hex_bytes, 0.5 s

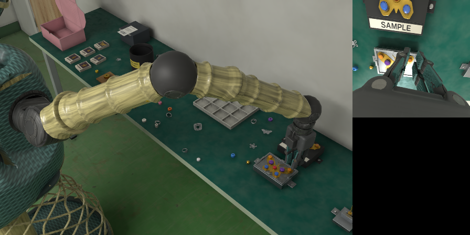R 359 1051 939, -1 100 1, 53 1 -85, 17. Camera 1923, -3 66 75, 100 5 0

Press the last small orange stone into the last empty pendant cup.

6A76AE47E7F280F80524F
